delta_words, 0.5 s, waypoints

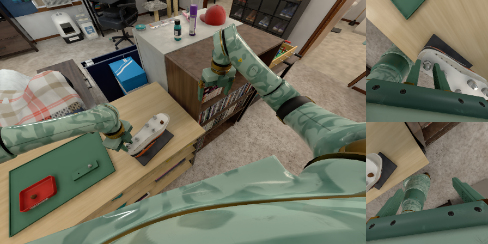R 129 398 408, 0 100 0, 95 0 31, 110. L -245 538 238, 0 100 0, 28 0 96, 28. Base. Camera 711, 0 83 56, 100 0 0

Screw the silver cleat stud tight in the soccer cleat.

R right 0 L right 0 close 28
